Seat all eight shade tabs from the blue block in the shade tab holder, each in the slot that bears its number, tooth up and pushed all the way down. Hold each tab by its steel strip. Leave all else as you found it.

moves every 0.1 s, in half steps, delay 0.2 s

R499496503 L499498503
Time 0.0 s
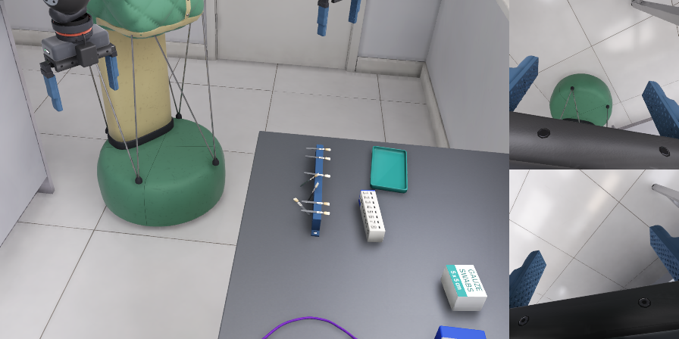C539 R425641473500600500573500569110e315564534 L558641566500600500428500431110e599600685

hold
R498496501
R497496499497500499500
R498494494497500497500
R496494491494500496500
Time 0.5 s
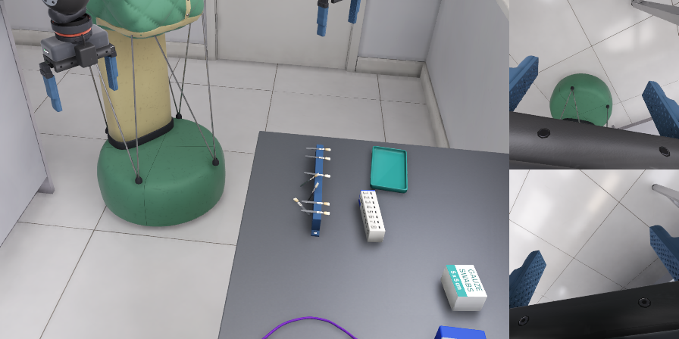C539 R425641473500600500573500569110e315564534 L558641566500600500428500431110e598600685

R494494485493500494500
R491494484492498492500e499504498
R491494480490498491500e498502501
R490492476488498492500e497506499
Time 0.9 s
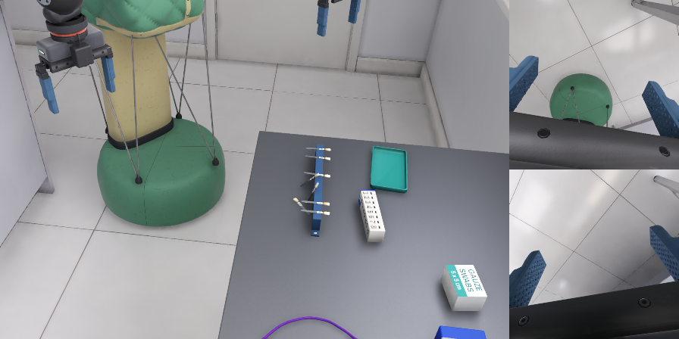C539 R424640470504600495572500569110e312566535 L558641566500600500428500431110e599600685

R491492473487500490500e495512498
R490490472487500490500e493512499
R488492468484498489500e493514499
R487490464482496488500e488514503
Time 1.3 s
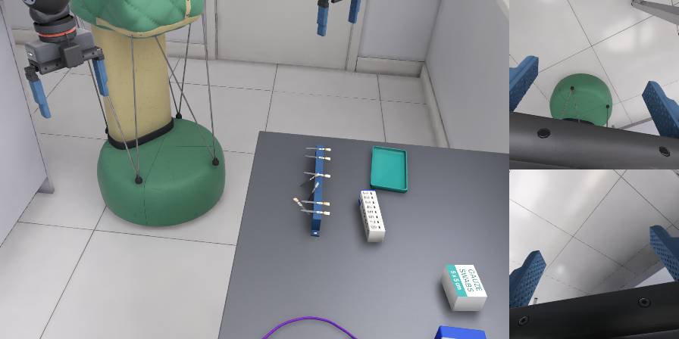C539 R422639464511599487572501570110e307569537 L558641566500600500428500431110e599600685

R487488464481496486500e486518502
R488486462481496486500e486520502
R487486460481496486500e486522502
R489488459478496485500e484526503
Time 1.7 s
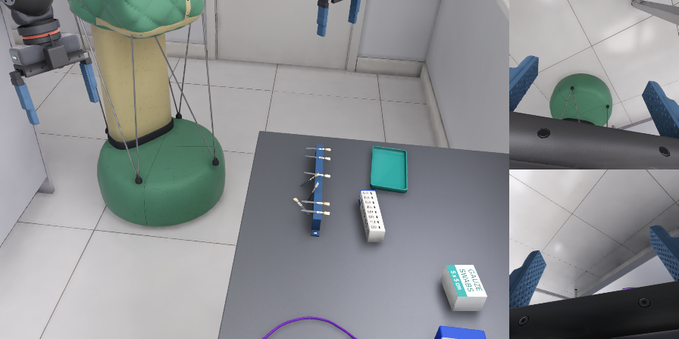C539 R419638455520595475570504571110e302575539 L558641566500600500428500431110e599600685

R491484458476496484500e483532501
R491482458474494485500e483534501
R491482458473494483500e484532503
R493480459473492483500e486534502
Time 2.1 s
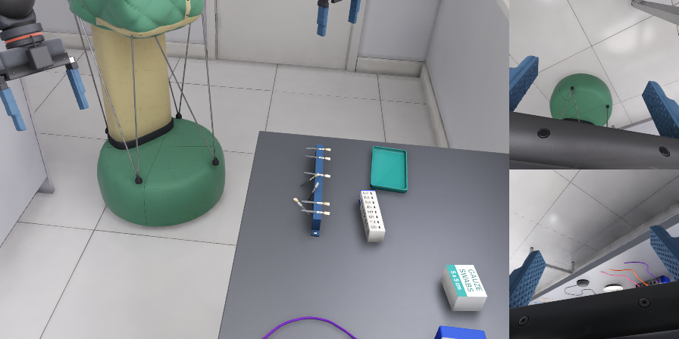C539 R417636446531586461568509573110e296583540 L558641566500600500428500431110e599600685

R494480461471492484500e488540498
R497478462471492484500e490542498
R500476465470490485500e489538500
R502474469468490486500e492528501
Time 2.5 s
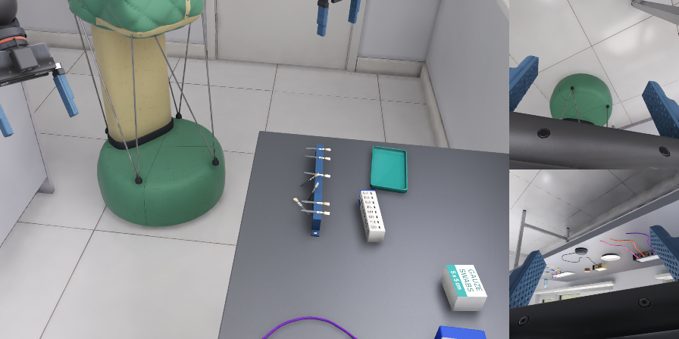C539 R416632436543573447565516574110e291594542 L558641566500600500428500431110e599600685

R508472473467490484500e494526501
R512470477465488485500e499542494
R518470481465486485500e499560492
R521468484463486485500e506582484
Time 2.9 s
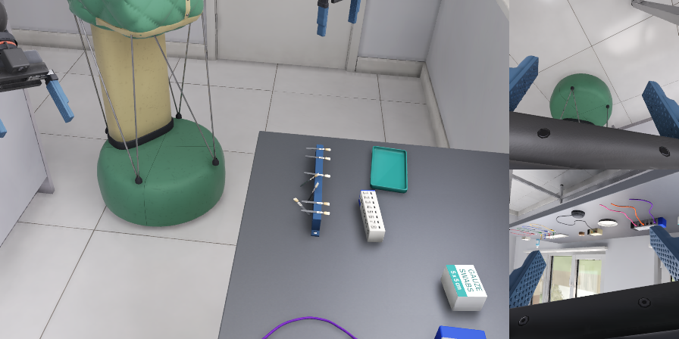C539 R419627429555553436561527575110e288600543 L558641566500600500428500431110e599600685

R525470487464486487500e509598481
R530470489462486488500
R534474492460488489500
R536474493459488491500e528612475
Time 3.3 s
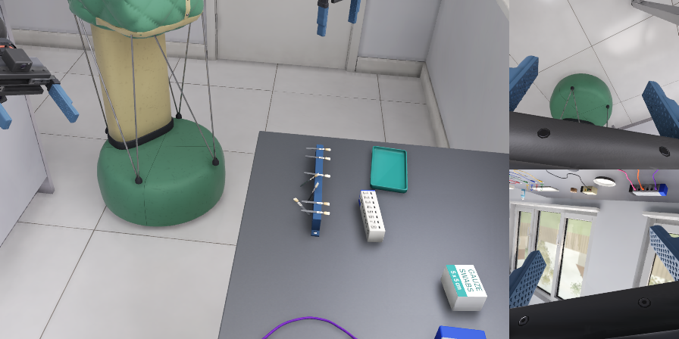C539 R424621425566531431556541572110e289611541 L558641566500600500428500431110e599600685

R538478497460486493500e535604474
R545478498456486495500e539598474
R548488501458488499500e546586471
R553492506457488501500e547574473
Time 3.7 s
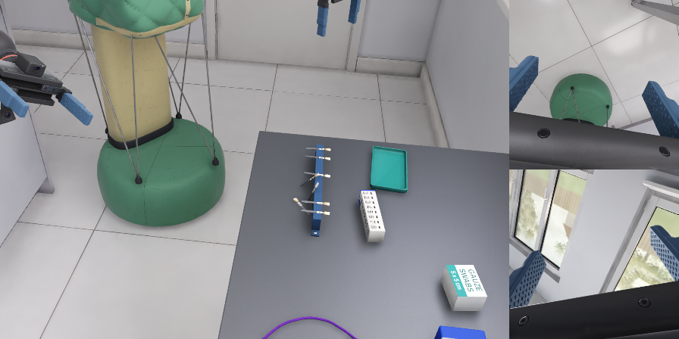C539 R433617422574507433551559562110e293627537 L558641566500600500428500431110e599600685

R558496512458486503500e549560472
R565502515457484506500e555554470
R570504520457484507500
R575506528456482508500e558536468
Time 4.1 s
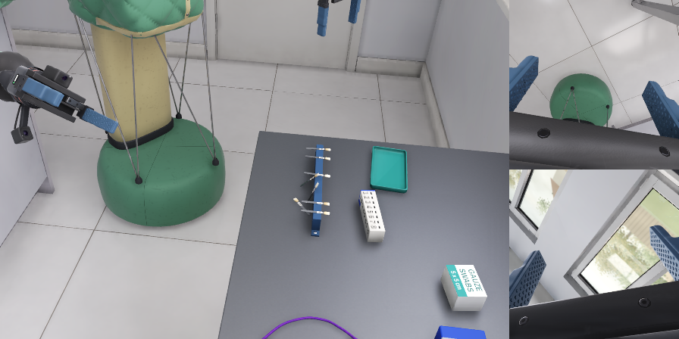C539 R446617423580490441543577546110e302639532 L558641566500600500428500431110e599600685

R581506537455480511500
R589510544455478513500
R593512549455478513500
R595516555456478515500e575524466
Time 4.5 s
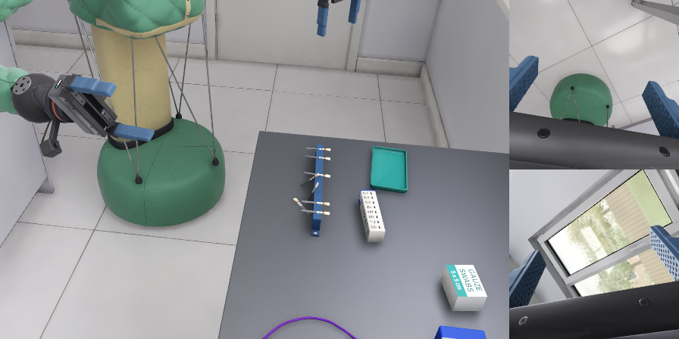C539 R463619429589480458531592524110e312644526 L558641566500600500428500431110e599600685

R595518559456476515500e575522468
R594520562457474516500e575514468
R591524565458474518500
R589526566458474518500
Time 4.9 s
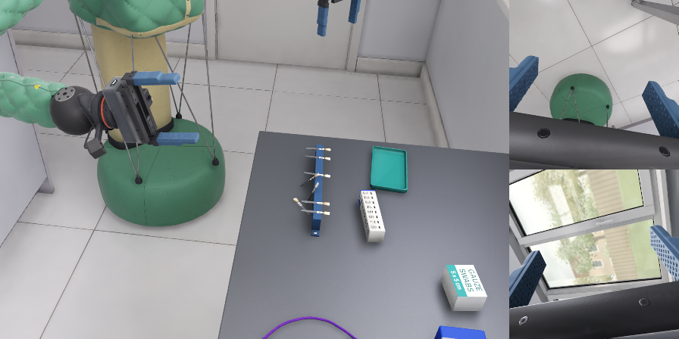C539 R484624440596481481519598497110e325648520 L558641566500600500428500431110e599600685

R588528569456474519500
R586532568457474521500
R577534563459474522500
R574536562458472523500 L499496503
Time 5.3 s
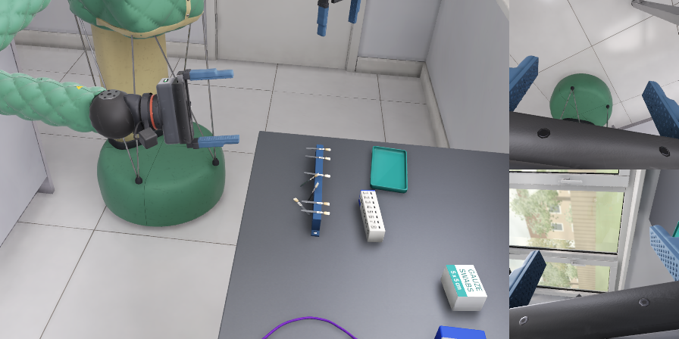C539 R502631453600492503508595469110e338646515 L558641566500600500428500431110e599600685

R566536557460474524500
R561538554460476524500
R552536545460478524500
R549536542461476526500
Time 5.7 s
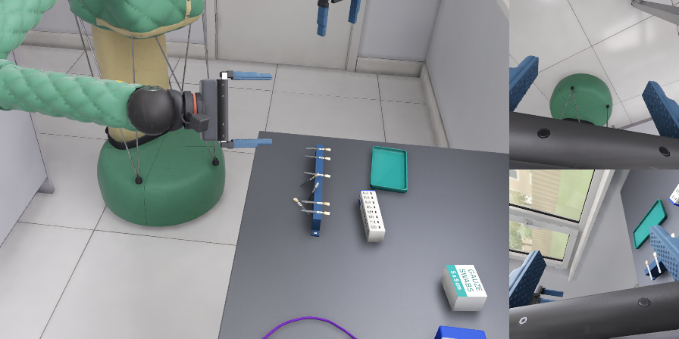C539 R517639465597513521501582443110e351642510 L558641566500600500428500431110e598600685

R541534535463478525500
R534534529465480524500
R529530522465480526500
R525526518465482526500
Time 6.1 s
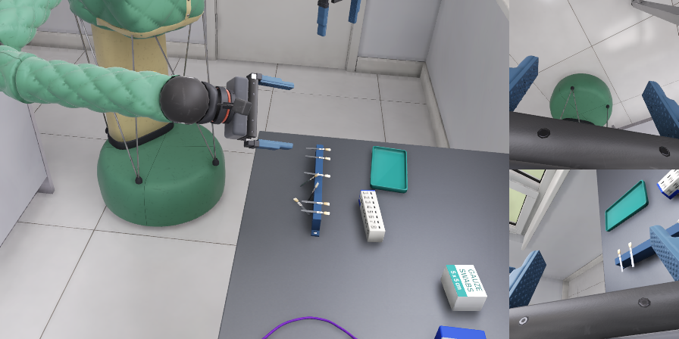C539 R526648472588537529499564423110e362636507 L558641566500600500428500431110e598600685

R520524511466484523500
R516522506468484522500
R512518502471486523500
R510514498471488523500
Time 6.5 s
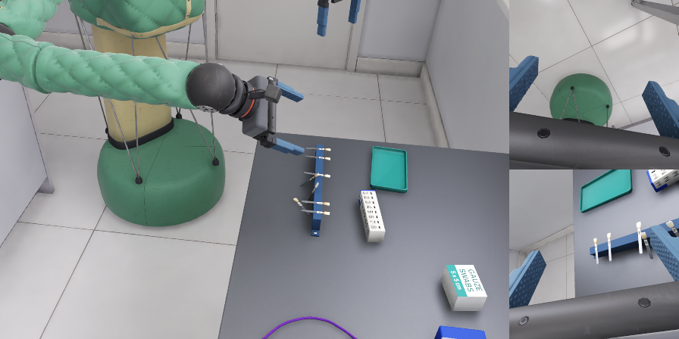C539 R531654474576558529500544410110e371629505 L558641566500600500428500431110e598600685

R507508495472490521500e553468497
R504506494474490520500e551470498
R501504491476492519500
R500502489477492518500
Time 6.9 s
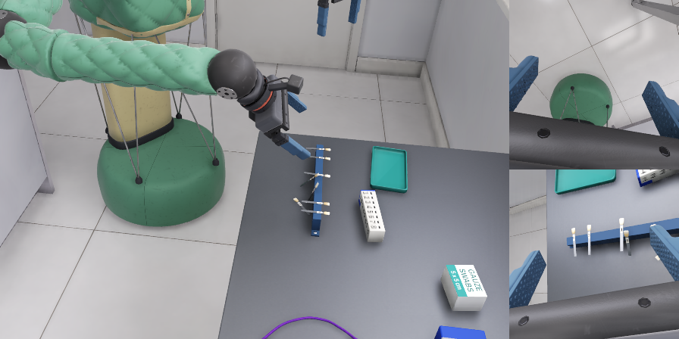C539 R533657472563574521503525403110e378621504 L558641566500600500428500431110e599599685

R501496487480494515500
R497498488482496514500
R498496490484496513500
R499494492486496513500
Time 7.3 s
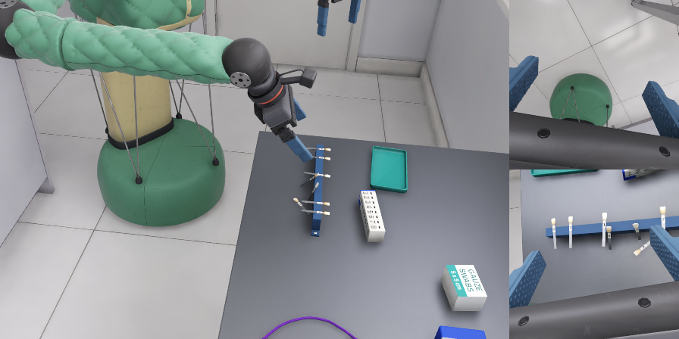C539 R532658469553584512505512401110e383616504 L558641566500600500428500431110e598599685

R499494492487496510500
R497492493489498509500
R496494495492498508500
R498494496493498505500
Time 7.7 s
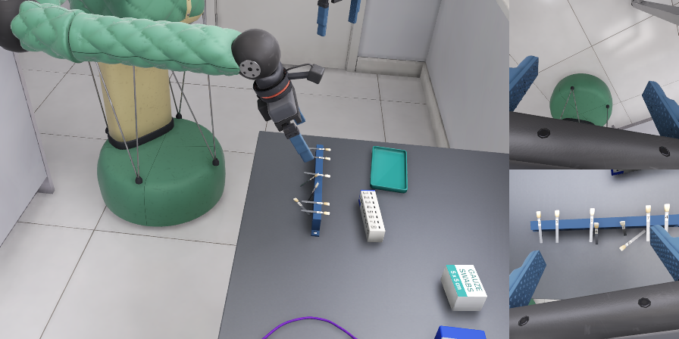C539 R532658467546589506507503400110e386612504 L558641566500600500428500431110e598599685

R499494498e522496501
hold
R499494503498500501500
hold
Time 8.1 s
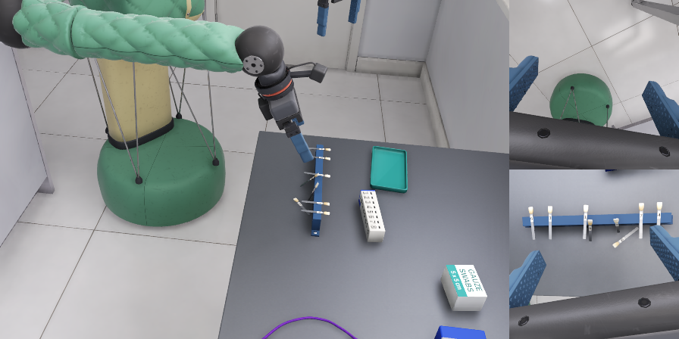C539 R532657466544590504508500400110e387610504 L558641566500600500428500431110e599599685

hold
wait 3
R500492504
R501492506
hold
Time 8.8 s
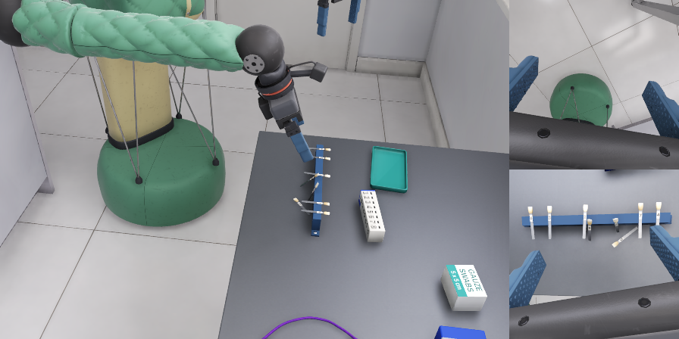C539 R532657466544590503508500400110e387610504 L558641566500600500428500431110e599599685

hold
hold
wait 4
R499496503501500502460
R500500504500502511460
